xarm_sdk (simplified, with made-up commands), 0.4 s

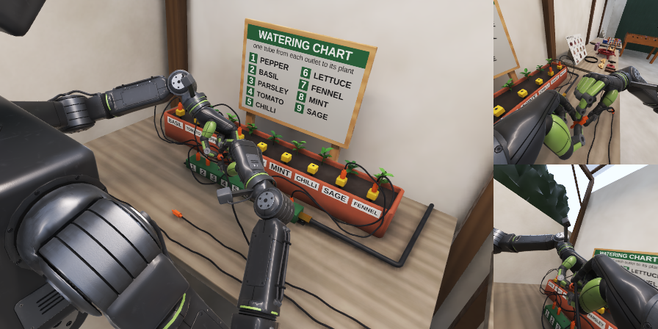R 466 -45 219, 25 82 -52, 48 36 80, 9, tips 15 29 124, 16 63 125, 7 43 74, -10 40 65, -21 39 59. L 475 -37 205, -51 -43 -75, -66 75 1, 3, tips 19 -32 108, 19 -53 110, 7 -45 63, -10 -43 56, -22 -42 51. Base. Camera -79 -469 664, 70 45 -56, 58 -81 8
right.set_servo_cartesian([465.8, -45.2, 219.4, 122.8, -17.7, 151.9])
right.set_gripper_position(77)
right.move_thumb(15.5, 29.4, 123.6)
right.move_index(15.9, 63.0, 124.5)
right.move_middle(6.6, 43.2, 74.0)
right.move_ring(-9.9, 40.2, 65.5)
right.move_little(-21.5, 39.2, 59.1)
left.set_servo_cartesian([475.4, -36.6, 204.5, 179.0, -41.6, -138.3])
left.set_gripper_position(24)
left.move_thumb(18.7, -31.6, 108.1)
left.move_index(18.6, -53.3, 109.9)
left.move_middle(6.7, -45.3, 62.5)
left.move_ring(-10.4, -42.7, 55.6)
left.move_little(-22.4, -42.0, 50.9)
base.move(0.0, 0.0, 0.0)

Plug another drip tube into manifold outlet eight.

right.set_servo_cartesian([466.7, -44.5, 218.5, 122.4, -18.1, 152.0])
right.set_gripper_position(58)
right.move_thumb(15.3, 33.3, 123.3)
right.move_index(15.7, 59.3, 124.1)
right.move_middle(5.6, 43.2, 73.2)
right.move_ring(-9.8, 39.9, 66.7)
right.move_little(-21.0, 39.2, 58.0)
left.set_servo_cartesian([475.6, -36.9, 204.5, 179.0, -41.6, -138.3])
left.set_gripper_position(0)
left.move_thumb(18.4, -36.9, 103.1)
left.move_index(21.3, -41.5, 102.3)
left.move_middle(6.7, -44.9, 62.9)
left.move_ring(-10.5, -42.8, 55.2)
left.move_little(-21.9, -41.9, 51.5)
